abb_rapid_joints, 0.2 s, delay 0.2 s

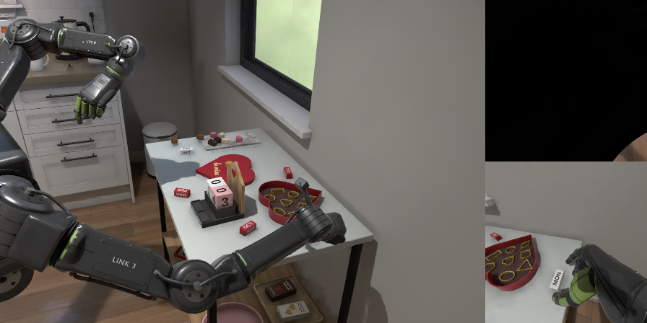R joints 53 37 -25 52 -112 53 -160, 690 -357 54, 20 59 -79, 94 -33 0, 45, tips 15 6 124, 15 88 125, 6 43 74, -10 41 66, -21 39 60. L joints 132 32 -119 93 -29 115 83, 337 212 298, -8 40 -91, 95 32 6, 37, tips 15 -11 125, 15 -83 126, 6 -43 74, -10 -40 66, -21 -39 59. Torso joints 336. Base. Camera -13 -853 709, 58 66 -47, 76 -65 2
T_ROB_R: MoveAbsJ [52.9,36.7,-25.1,51.7,-112.5,53.3,-160.1], vmax, fine, tool0;
T_ROB_R: g_MoveTo 44.8;
T_ROB_R: Set_thumb [15.1,5.8,124.3];
T_ROB_R: Set_index [15.4,87.7,125.2];
T_ROB_R: Set_middle [6.1,43.5,74.3];
T_ROB_R: Set_ring [-9.9,40.5,66.0];
T_ROB_R: Set_little [-21.5,39.1,59.7];
T_ROB_L: MoveAbsJ [131.7,31.7,-119.2,93.2,-28.9,115.3,83.1], vmax, fine, tool0;
T_ROB_L: g_MoveTo 37.2;
T_ROB_L: Set_thumb [15.0,-10.9,124.6];
T_ROB_L: Set_index [14.7,-82.7,125.7];
T_ROB_L: Set_middle [6.3,-43.4,74.0];
T_ROB_L: Set_ring [-9.7,-40.1,65.8];
T_ROB_L: Set_little [-21.4,-39.2,59.5];
Set_torso [336.3];
Set_base [0.0,0.0,0.0];

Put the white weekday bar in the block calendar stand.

T_ROB_R: MoveAbsJ [51.7,33.7,-26.2,48.6,-112.9,49.0,-161.6], vmax, fine, tool0;
T_ROB_R: g_MoveTo 29.1;
T_ROB_R: Set_thumb [15.1,19.3,124.3];
T_ROB_R: Set_index [15.5,74.1,125.2];
T_ROB_R: Set_middle [6.1,43.5,75.1];
T_ROB_R: Set_ring [-9.9,39.5,66.0];
T_ROB_R: Set_little [-20.5,39.1,59.7];
T_ROB_L: MoveAbsJ [131.7,31.7,-119.2,93.3,-28.9,115.2,83.1], vmax, fine, tool0;
T_ROB_L: g_MoveTo 37.0;
T_ROB_L: Set_thumb [14.6,-11.6,124.4];
T_ROB_L: Set_index [14.7,-82.8,125.7];
T_ROB_L: Set_middle [6.3,-43.8,73.6];
T_ROB_L: Set_ring [-9.7,-40.9,65.1];
T_ROB_L: Set_little [-21.2,-39.2,59.6];
Set_base [-0.1,-0.1,0.0];
